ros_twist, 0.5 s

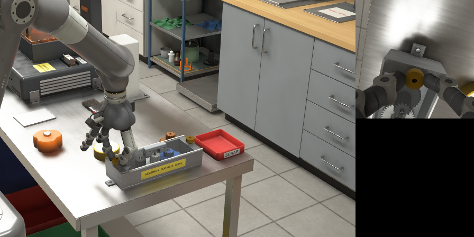R 509 103 84, 0 0 -100, -17 98 0, 22, tips 0 -24 176, 30 106 171, 0 21 178, -30 110 169. Camera -233 -1142 919, 55 71 -44, 80 -60 2

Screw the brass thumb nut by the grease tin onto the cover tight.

twist: {linear: {x: 0.001, y: 0.000, z: 0.000}, angular: {x: 0.00, y: 0.00, z: -1.95}}
gripper: {position: 0.006}
thumb: {thumb_x: 0.000, thumb_y: 0.000, thumb_z: 0.000}
index: {index_x: 0.000, index_y: 0.000, index_z: 0.000}
middle: {middle_x: 0.000, middle_y: 0.000, middle_z: 0.000}
ring: {ring_x: 0.000, ring_y: -0.014, ring_z: 0.007}
